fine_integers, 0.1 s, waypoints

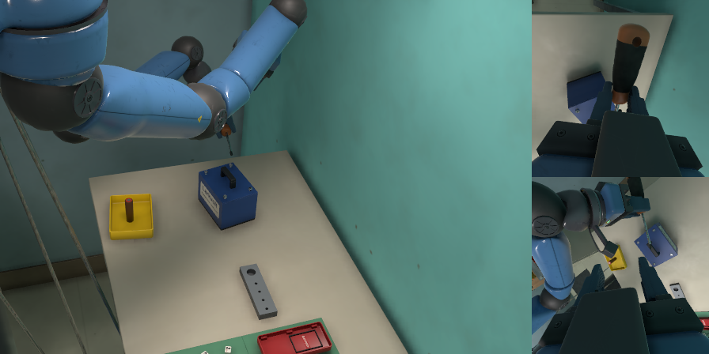R 471 256 345, -34 31 -89, 84 -32 -44, 55. L 487 350 154, 39 -20 -90, 90 -13 42, 27. Base. Camera 65 -897 1076, 31 71 -63, 94 -34 9
47101,25562,34461,-22258,-14744,1591,5501,48685,35025,15413,20808,17399,2505,2668,0,0,0

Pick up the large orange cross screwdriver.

46076,29771,37506,-22531,-13377,2325,5501,46938,34901,18274,23560,11930,4693,34,-11,0,0
